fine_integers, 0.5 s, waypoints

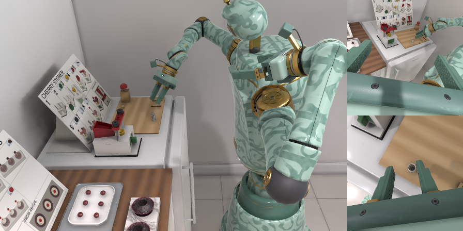R 467 -204 113, 52 35 -78, 54 -84 -1, 38. L 188 284 455, 66 -68 -33, -72 -70 1, 110. Base. Camera 403 1105 831, -1 -85 -53, -100 5 -7
46681,-20424,11294,-26754,-7810,-9375,3774,18793,28396,45491,20666,-8650,14683,11000,0,0,0

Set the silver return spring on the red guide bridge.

46300,-20931,9441,-25418,-8634,-10385,3774,18849,28460,45511,20671,-8626,14720,11000,13,17,0
